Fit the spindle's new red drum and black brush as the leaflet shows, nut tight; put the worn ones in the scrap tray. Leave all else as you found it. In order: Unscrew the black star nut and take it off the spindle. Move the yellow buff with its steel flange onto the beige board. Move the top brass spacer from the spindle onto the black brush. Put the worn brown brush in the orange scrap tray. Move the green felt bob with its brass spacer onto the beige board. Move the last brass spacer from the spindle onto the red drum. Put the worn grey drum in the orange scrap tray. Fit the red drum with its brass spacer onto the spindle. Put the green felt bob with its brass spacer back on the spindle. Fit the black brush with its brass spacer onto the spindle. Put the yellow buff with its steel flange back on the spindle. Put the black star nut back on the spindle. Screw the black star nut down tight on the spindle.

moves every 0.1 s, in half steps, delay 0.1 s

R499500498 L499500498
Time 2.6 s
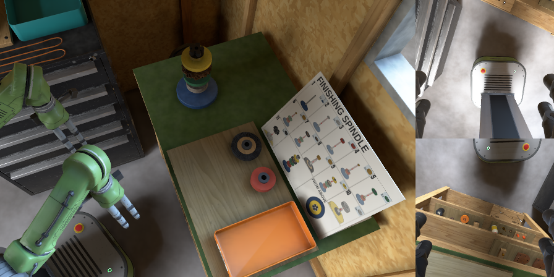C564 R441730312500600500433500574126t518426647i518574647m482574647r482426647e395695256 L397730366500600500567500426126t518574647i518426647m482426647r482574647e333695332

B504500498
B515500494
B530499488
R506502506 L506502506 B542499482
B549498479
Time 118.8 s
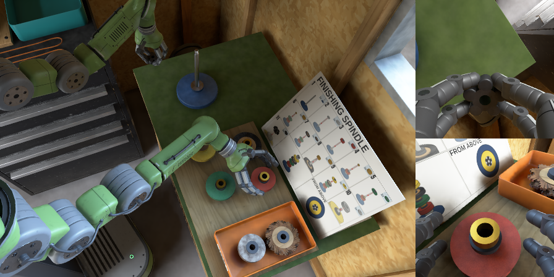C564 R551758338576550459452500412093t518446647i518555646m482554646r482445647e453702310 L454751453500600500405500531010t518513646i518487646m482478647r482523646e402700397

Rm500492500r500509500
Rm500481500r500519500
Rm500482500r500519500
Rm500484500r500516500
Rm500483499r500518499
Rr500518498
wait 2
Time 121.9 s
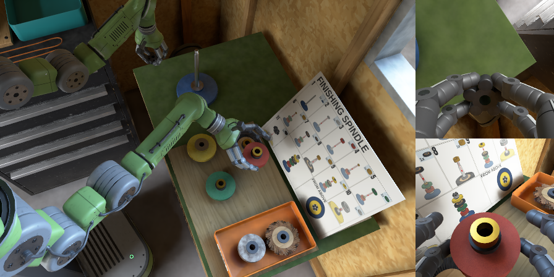C564 R540735356582550472467500405093t518446647i518555646m482545647r482456647e444698310 L454751453500600500405500531010t518513646i518487646m482478647r482523646e402699397

R437434592500456500500
R435436593500456500500
R438436594502456499500
R438434594502456499500
R438434594500456500500
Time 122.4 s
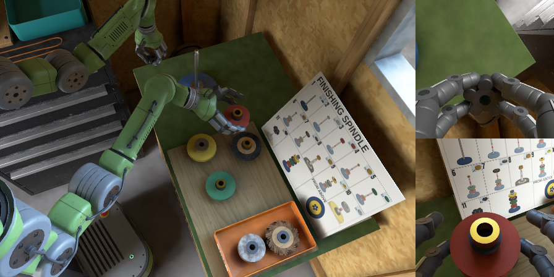C564 R525719381587550505506500400093t518446647i518555646m482545647r482456647e436696309 L454751453500600500405500531010t518513646i518487646m482478647r482523646e402699397

R437436592500454500500
R437436592501454502500
R441438588501456502500
R447442582502456499500
R454456569502460499500
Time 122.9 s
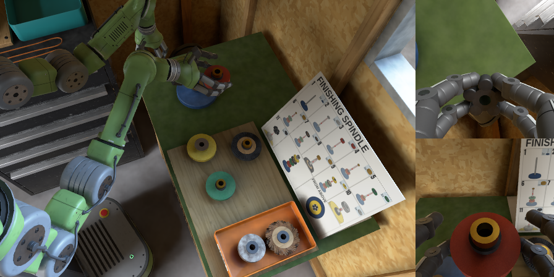C564 R510704406578550537543499410093t518446647i518555646m482545647r482456647e433691313 L454751453500600500405500531010t518513646i518487646m482478647r482523646e402699397

R459466562500464500500
R456474568501468502500
R450476578501470502500
R456486568503476501500
R469492547502482499500
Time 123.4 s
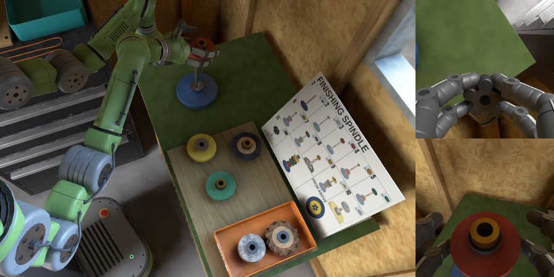C564 R498697425566550557565500424093t518446647i518555646m482545647r482456647e433687319 L454751453500600500405500531010t518513646i518487646m482478647r482523646e402699397

R484498520500490500500
hold
hold
hold
hold
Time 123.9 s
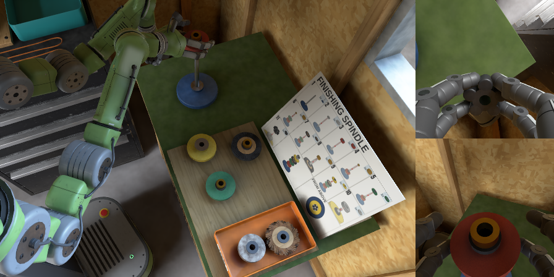C564 R496697428563550559569500427093t518446647i518555646m482545647r482456647e433686320 L454751453500600500405500531010t518513646i518487646m482478647r482523646e402699397

hold
R501498497
R501498497
hold
R500498496
hold
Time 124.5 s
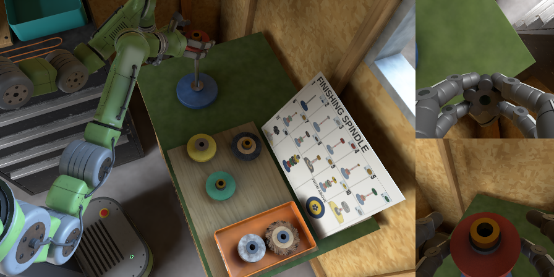C564 R496698429563550559569500427093t518446647i518555646m482545647r482456647e433686320 L454751453500600500405500531010t518513646i518487646m482478647r482523646e402699397

hold
R498508497
R498520497e501502497 Le504498503
R498532497
R498534497
R498534497
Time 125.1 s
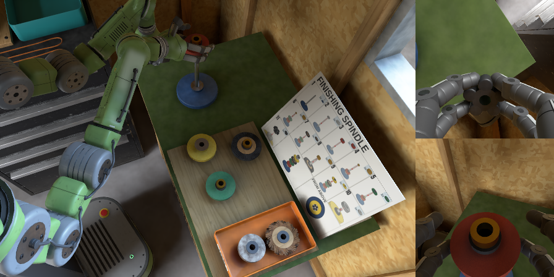C564 R496703429563550559569500427093t518446647i518555646m482545647r482456647e433687319 L454751453500600500405500531010t518513646i518487646m482478647r482523646e402700397

R500534496
R500534496
R500536496
R498538497
R498542497
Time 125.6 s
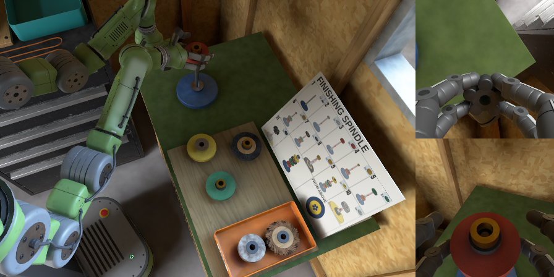C564 R496713429563550559569500427093t518446647i518555646m482545647r482456647e433692318 L454751453500600500405500531010t518513646i518487646m482478647r482523646e402700397

R498556497
R500570496
R500580496
R500582496
R498582497
